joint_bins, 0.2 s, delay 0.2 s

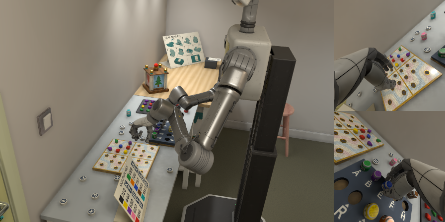R joints 0 26 -47 114 -8 -67 45, 460 -138 48, 0 0 -100, 99 17 0, 22, tips 15 29 134, 26 68 135, 7 67 135, -11 47 60. L joints 17 43 -57 127 4 -76 62, 485 158 141, 1 -1 -100, -98 18 -1, 37, tips 14 -24 134, 26 -78 135, 7 -78 135, -11 -44 71. Torso joints 877. Base. Camera 159 1407 990, 14 -87 -47, -98 -19 4

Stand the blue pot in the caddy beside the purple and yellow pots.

128 128 128 128 128 128 128 79 127 124 129 128 132 128 128 133 128 128 128 128 128 128 128 128 128 128 128 92 128 128 128 128 128 128 128 128 128 128 128 128 128 128 128 128
